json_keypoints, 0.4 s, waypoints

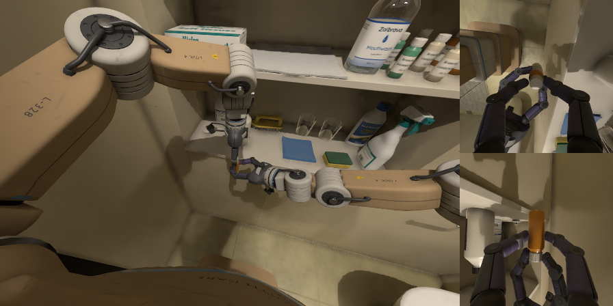R 444 84 68, 43 79 -44, -88 48 1, 19, tips 0 -18 145, 0 18 146. L 447 89 106, -1 -2 -100, 99 14 -1, 25, tips 0 21 146, 0 -21 146. Camera 98 19 524, 65 17 -74, 25 -97 0
{"right": {"points": [392.7, -10.8, 120.5, 461.4, 74.7, 67.8, 426.7, 93.5, 68.0], "thumb": [0.0, -18.2, 145.3], "index": [0.0, 17.8, 146.1]}, "left": {"points": [447.7, 91.8, 226.3, 469.2, 92.4, 106.1, 424.8, 86.2, 106.5], "thumb": [0.0, 20.6, 145.9], "index": [0.0, -20.8, 146.5]}}

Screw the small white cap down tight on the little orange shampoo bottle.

{"right": {"points": [392.7, -10.8, 120.6, 454.9, 78.1, 67.9, 433.1, 89.9, 68.1], "thumb": [0.0, 13.1, 128.5], "index": [0.0, -28.9, 112.3]}, "left": {"points": [447.8, 91.9, 226.3, 459.3, 91.2, 106.2, 434.9, 87.8, 106.4], "thumb": [0.0, 11.6, 143.6], "index": [0.0, -8.7, 142.7]}}
